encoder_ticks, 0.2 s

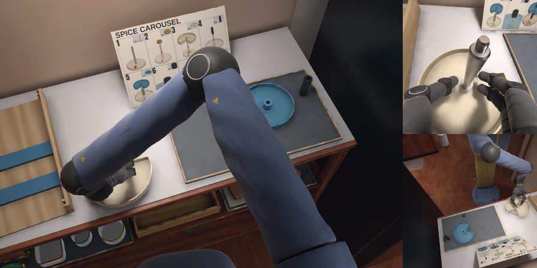R joints 96 -10 -124 100 -72 -34 -68, 722 184 94, 61 -7 -79, -1 -100 8, 42, tips 0 -37 176, 15 28 178, -15 28 178. Torso joints 843. Base. Camera 74 -7 1339, 50 -7 -86, -15 -99 0
3138,1940,633,3187,1229,1658,1280,42,0,-37,176,15,28,178,-15,28,178,843,0,0,2048

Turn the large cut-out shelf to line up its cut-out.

3143,1940,638,3189,1225,1664,1281,43,0,-34,176,15,31,178,-15,32,178,843,0,0,2048
